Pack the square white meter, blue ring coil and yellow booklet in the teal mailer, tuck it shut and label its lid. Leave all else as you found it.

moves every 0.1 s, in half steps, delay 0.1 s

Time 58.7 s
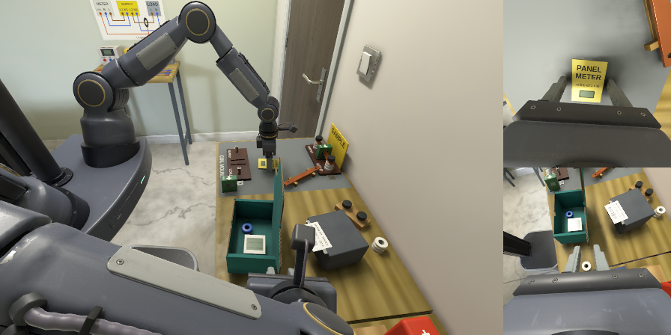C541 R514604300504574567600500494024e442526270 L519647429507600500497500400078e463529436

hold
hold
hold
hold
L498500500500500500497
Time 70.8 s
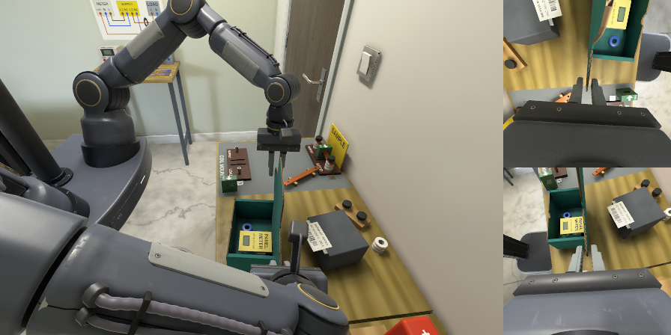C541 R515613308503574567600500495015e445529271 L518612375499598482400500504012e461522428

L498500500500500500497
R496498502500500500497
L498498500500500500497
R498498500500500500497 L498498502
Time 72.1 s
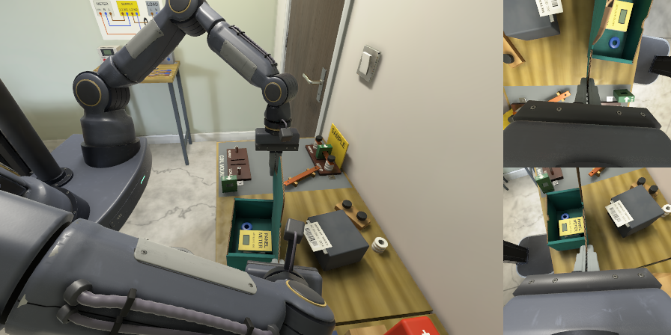C541 R514613309509574566599500487002e443526271 L517613376500598482400500496002e459521429

R481500529500538500500 L476498509500464500500
R483500533500538500500 L474498505500462500500
R482498535500538500500 L474498503500462500500
R482498539500538500500 L476498501500462500500
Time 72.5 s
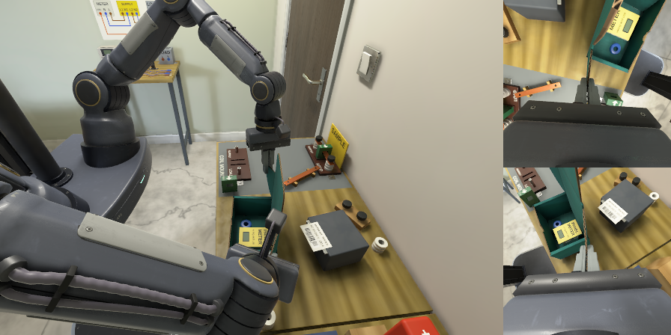C541 R511613313526574562592500461002e436518271 L512613378505598483404500471002e455515430

R482498541500536500500 L476498499500464500500
R484498545500536500500 L476498499500464500500
R484498547502534500500 L476498495500464500500
R484498549502534500507 L476498495500464500500
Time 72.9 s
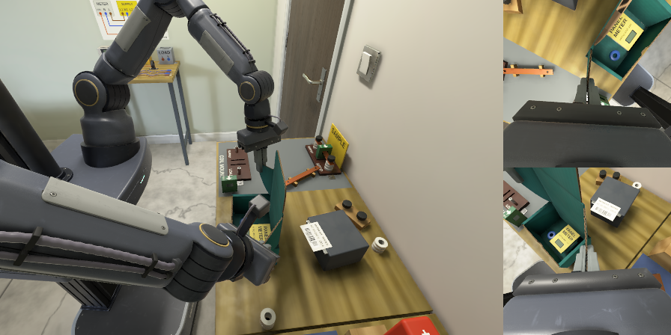C541 R508613319544575551576499435002e431512273 L508613380509598485416500446002e450510428

R484498549502532500500 L478498493500464500500
R486500551502532500500 L478498491500464500500
R486500547502532500500 L480498489500466500500
R486502543502532498507 L480498489500466500500
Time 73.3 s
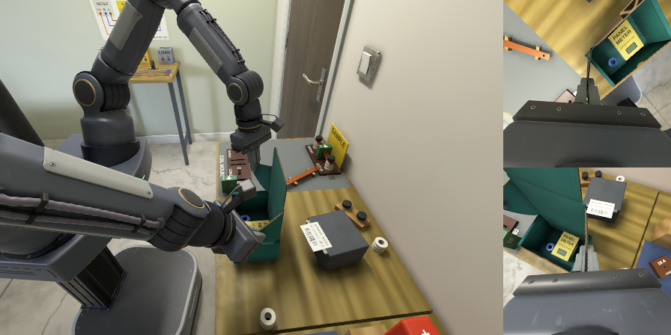C541 R506613326556574536555499416003e430511274 L504613380513598489434500424002e446506424

R486502539504532496500e529532487 L482498489498466500500
R486504535504530492500 L484498489498466502500
R487506531504530490500 L484498489500464502500
R487510527507528486500 L484498489500464504500
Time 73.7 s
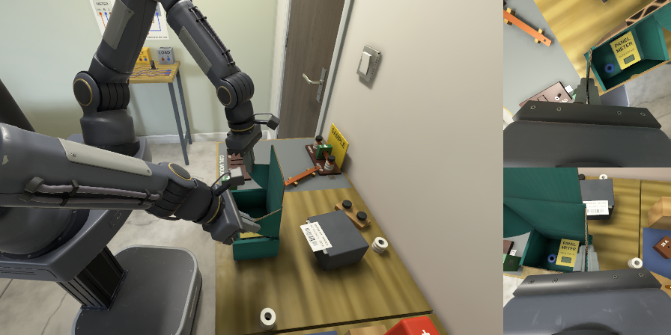C541 R504613331566572520530499405003e434515273 L500613379517598492456501410002e443503418

R487514521507524482500 L484498489498464504500
R485522513507516474500 L486498489498462506507
R484528507507508470500 L487498487498462506500
R484536503510502466500 L489498485498462504507
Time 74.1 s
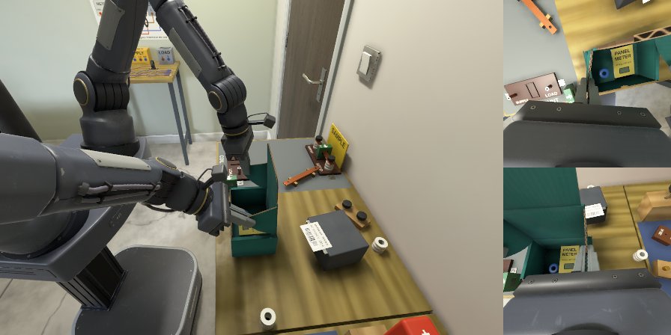C541 R501614335578562510512500401003e443525273 L498613377520598497481501402003e440501411

R486538499507500468500 L493496484496464498500
R488540499505500470500 L495496484496464494507
R490540500503502474500e532608493 L493498484494464494500
R492536498503502480500e522586497 L493504486495468488500
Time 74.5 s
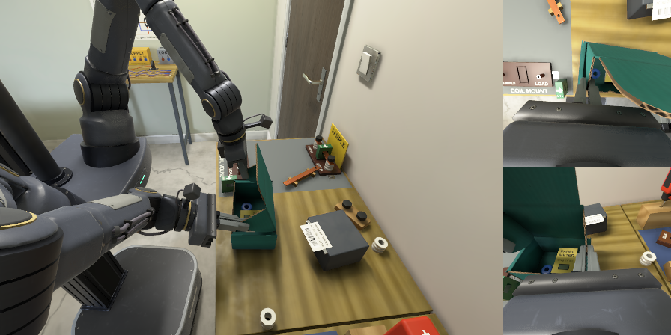C541 R499618335592537513512505401002e452546269 L497614374523597504507502400004e438500402

R494532498498500490500 L490506490497474482500
R496528498496500498500 L488510493501482474500
L488516495504490466500
L486520497506496462500
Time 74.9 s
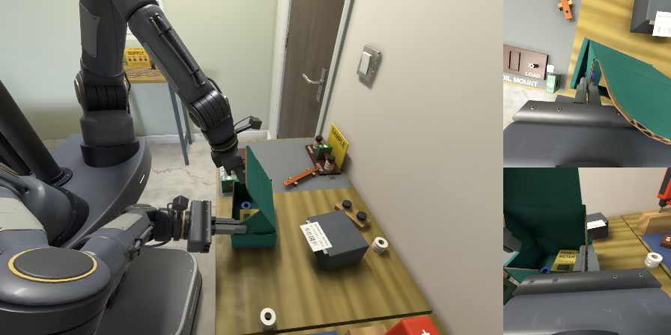C541 R498620336596522514513506401003e456558269 L495616371533594508526500403003e432500390

L486520497506500462500
L486522497508500462500
L488524495508502464500
R500514496 L492520494507502472500
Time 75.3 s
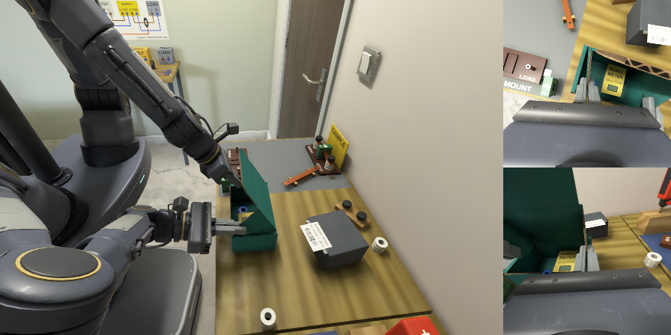C541 R498621336596523514513504401002e456558269 L493619371555583512528495404003e415507364

L496512498507502482500
L498504502504500490500
R498500504502500504500 L498502504
hold
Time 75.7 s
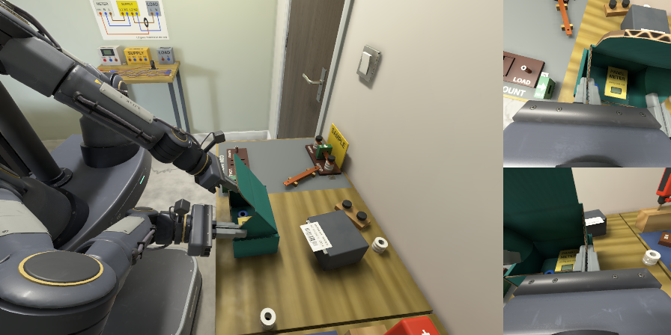C541 R498623335596525512512504401002e456559269 L492622370566574514526495404003e402521348

L500500502502500498507
L500500502502500498514
hold
hold
hold
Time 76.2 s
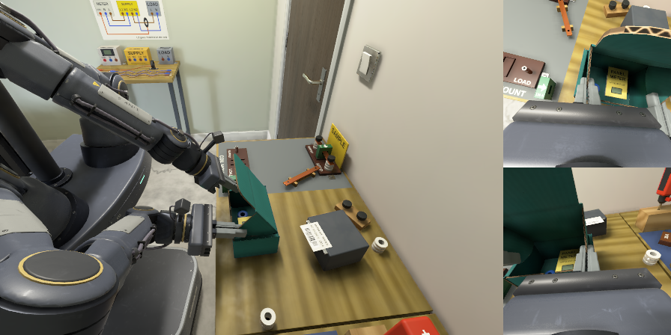C541 R498623335596525512512504401002e456559269 L492622370566573514526495404002e401522347

hold
L498500502
hold
L492492504500502500500
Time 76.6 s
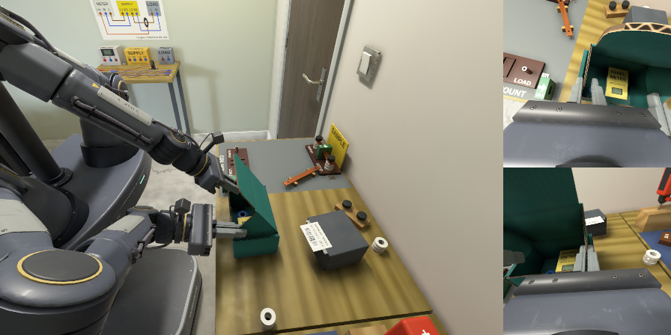C541 R498623335596525512512504401002e456559269 L492622370567573515526496404017e401522347

L486484503502508500540
R498502502500498502500 L478470505504514502540
R498502500498498502500 L473462511506520504531
R498502498496496502500 L475462515504526508500
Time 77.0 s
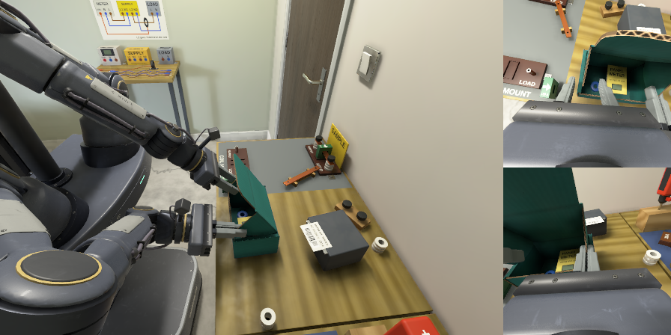C541 R498623335596525513512504401002e456558269 L489618371567573512520498402052e398519349

R496502498494496500500 L479468517503530512500
R496502498494496500500 L485470517503532516500
L487470517503534518500
R498500500498498502500 L485472521503534518500
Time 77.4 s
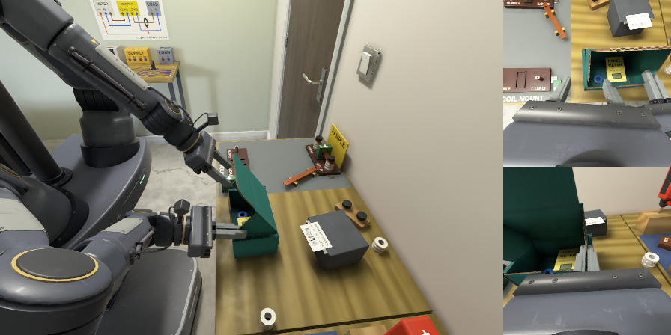C541 R498623334596525515515500401002e455557269 L485611374561579500498501400062e401505363

L483474521503532518500
L485474517503532516500
L491470518501532514500
L493468518503532514500
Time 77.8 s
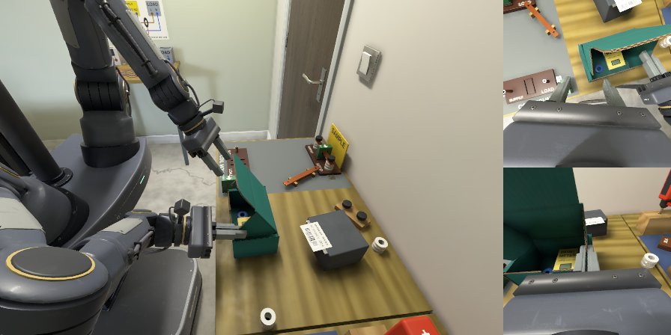C541 R498623334596525515516500401002e455556268 L482606377549586489474502403062e413491396

L495468518503532516500
L502470510505532516500
L512470503507534514500
L522470497509536514500
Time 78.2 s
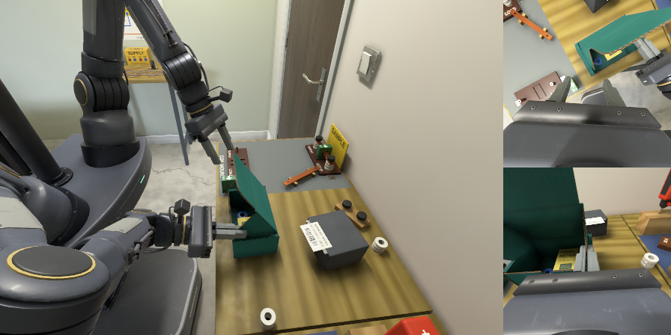C541 R498623334596525515515500401002e455556268 L483600380536591482453501412062e419491427

L528470495511536515500
L530470493511536513500
L530470493512536511500
L530468493511534513500
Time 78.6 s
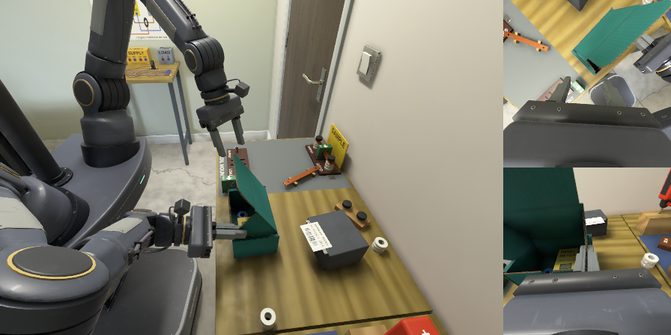C541 R498623334596525515515500401002e455556268 L489594379523596482432502427062e425494433

L530468495511534513500
L533472489511534513500
L531478483512534511500
L532488465512534509500
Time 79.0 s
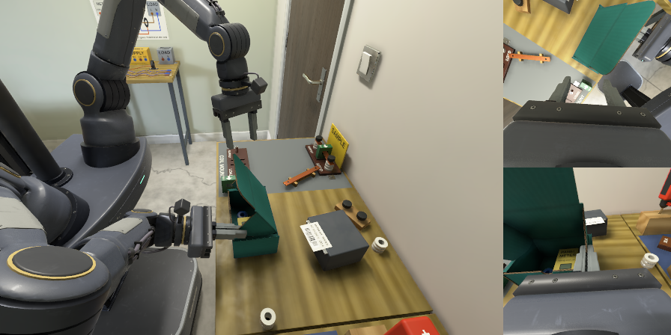C541 R498623334596525515515500401002e455556268 L496588377510599486416500445062e433498431

L532500449514536507500
L533510431514536505500
L531514425514534503500
L523514429512530503500
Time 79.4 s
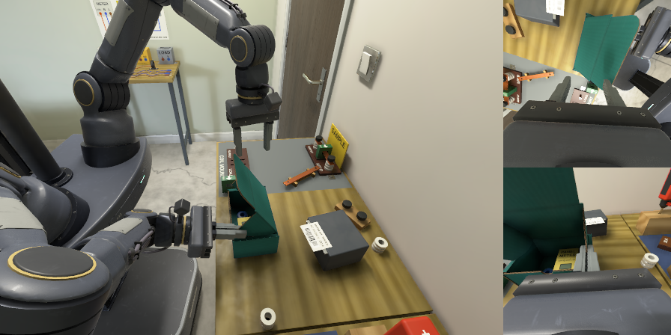C541 R498623334596525515515500401002e455556268 L503588366502600494405500468062e444504422

L513514443510524502500
L502512460506518502500
L495508480502510500500
L490506492
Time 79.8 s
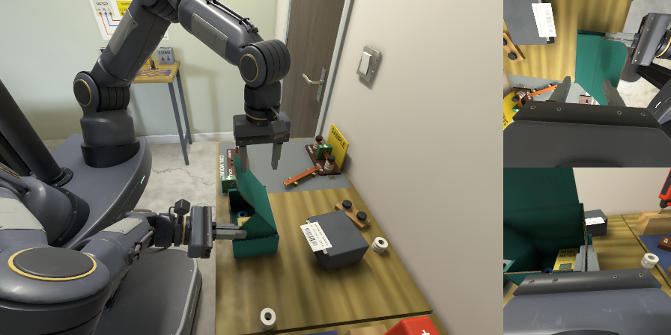C541 R498623334596525515516500401002e455556268 L505591355499600500401499484062e452511410

L486508497
L480516499
L474524499
L472532497
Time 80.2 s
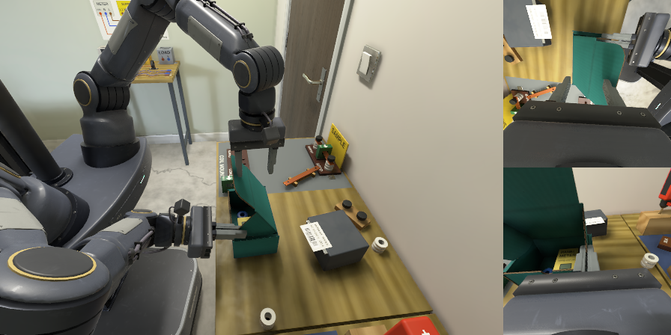C541 R498623334596525515516500401002e455556268 L502593354500600500401500484062e452511410

L474538497
L482544499
L488548499
L498550502
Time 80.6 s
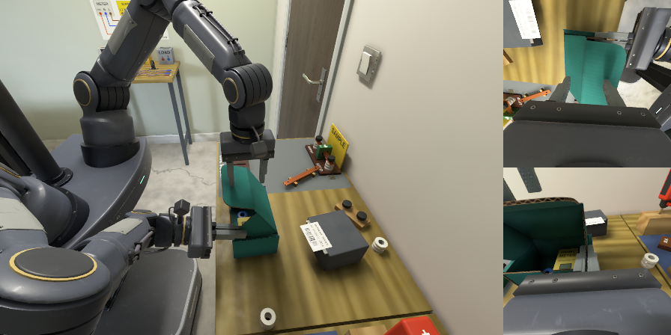C541 R498623334596525515515500401002e455557268 L498601353499600500401499485062e452511409

L506550504500500498497
L514546505
L520540505
L518530505
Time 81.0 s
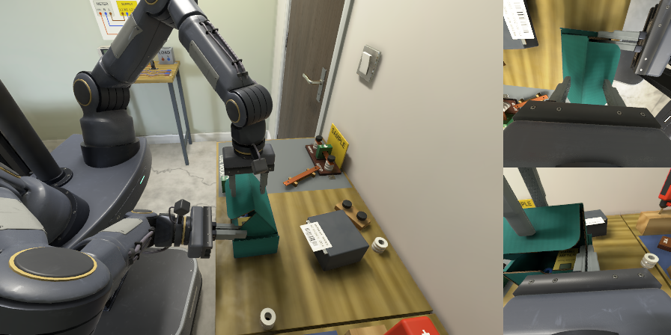C541 R498623334596525515515500401002e455557268 L499610354500600500401500485062e455514408

L514518505500498500497
L508510504
hold
hold
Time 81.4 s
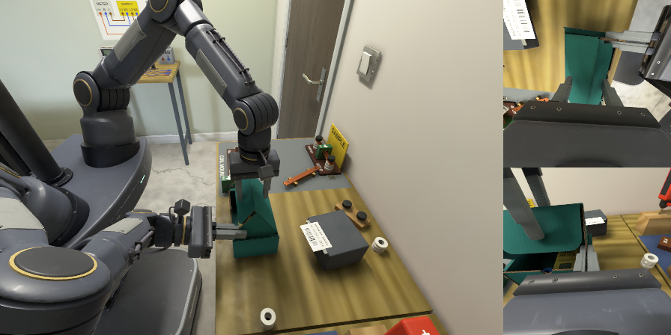C541 R498623334596525515515499401002e455557268 L502613354499600500401499484056e457517407

L500502502500500498497
hold
L500500502500500498497
hold
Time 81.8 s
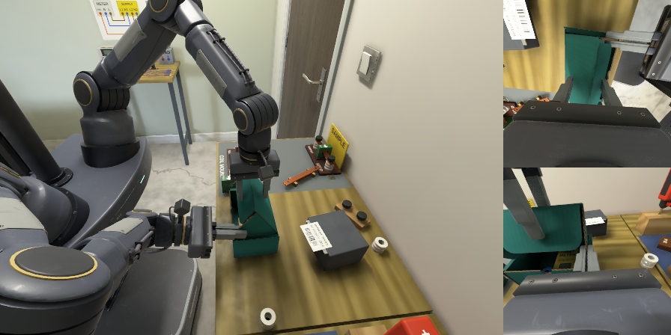C541 R498623334596525515515499401002e455557268 L502614354499600500401499484050e457517407

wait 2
R496500502502500502510
R496500502502500502508
L500500502500500500497
hold
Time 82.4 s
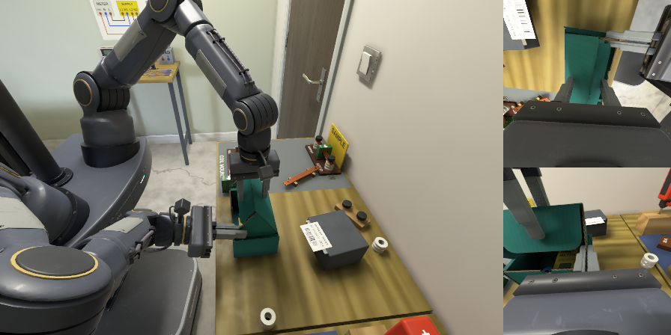C541 R498623334596526514515500401009e455557269 L502614354500600500401500484050e457517407

R496498500
R488494499
R474492497
R458486492
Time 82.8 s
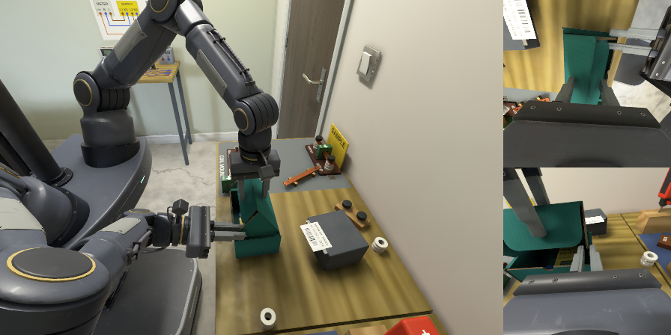C541 R496622334595526515515500401010e455556268 L502614354500600500401500484048e457517407

R451482482 L496502500500500498500
R456480464 L494504500502500494500
R467478440 L492506500503500488500
R484474419e425434441 L490512500503500480500
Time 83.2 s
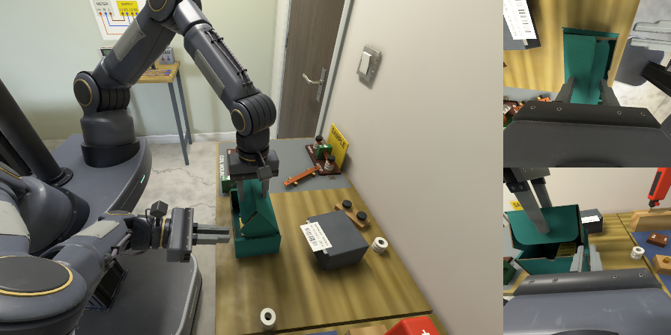C541 R487619328595526515515500401010e452554265 L502614354502600500401502484048e457517407

R500474414496498498506e416422446 L486516499503500472500
R509482426490496496500 L486520499505500468500
R518488453482492493500 L486520499506500466500
R527496479474488491500 L488522501504500466500
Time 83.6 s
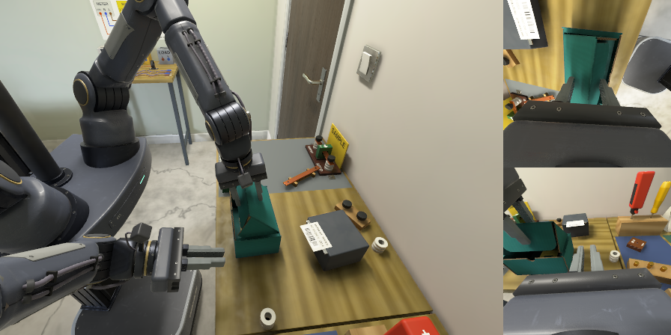C541 R488615312596525516517496402016e437541255 L499617354522597503404522485048e451512403

R532500501468486491500 L486522501503500472522
R534502511466486489500 L484522501503500482500
R533502513466486489500 L480522499500500496500
R534502511466486489500 L476520499499500512500
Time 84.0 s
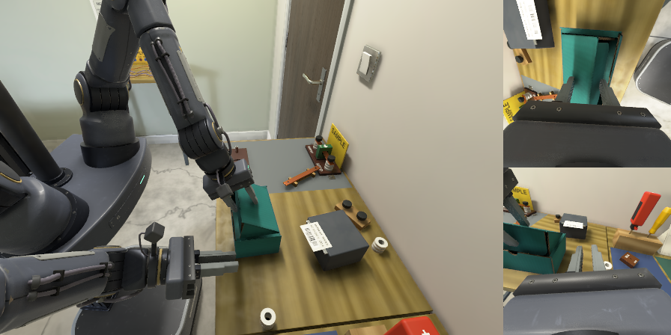C541 R494615311596522520525473407016e438537257 L497621353539592505409539485048e444508392

R536502512466486489500 L476516499497500524500
R533504513466486489500 L482512501495500532500
R533504513466486489500 L486510501494500536500
R533504513466486489500 L492508504494500536500
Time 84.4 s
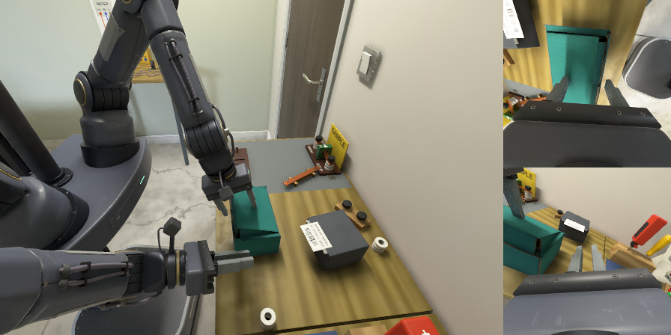C541 R502616314595519525531449420016e442536262 L493624353524597503404524485070e448510396

R534504511466486489500 L498508504494500534500
R534504511466484489500 L500510504495500532500
R532504511466486489500 L500512504497500526500
R532504511466486489500 L500510504497500520500
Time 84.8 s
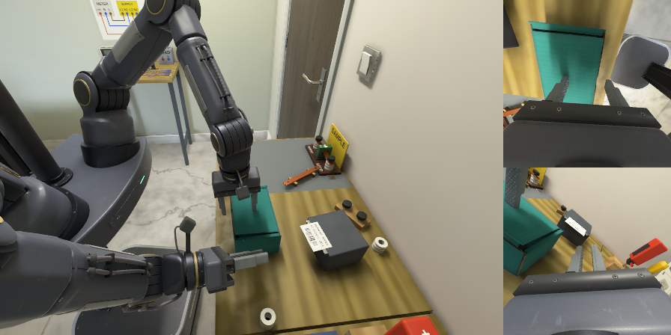C541 R509617316594518531534429438016e446535267 L493626353502600500401502484069e457517404

R533504513466486489500 L500510504497500514500
R533504513466486489500 L500508504498500508500
R532504511466486489500 L498510502500500506500
R534506510466486489500
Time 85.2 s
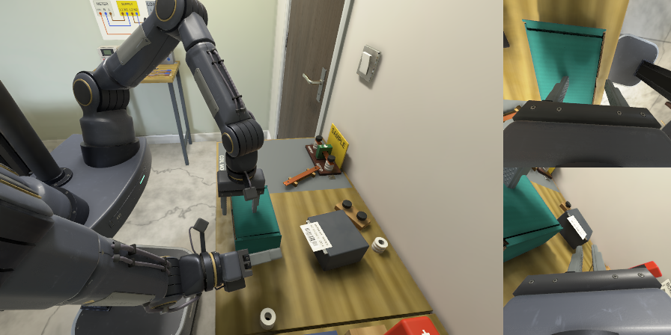C541 R516618318592518535532414460016e450535272 L493627353495600499401495485069e460521406

R534506511466484489500
R534506511466484489500
R532504511466486489500
R532504511468488489500
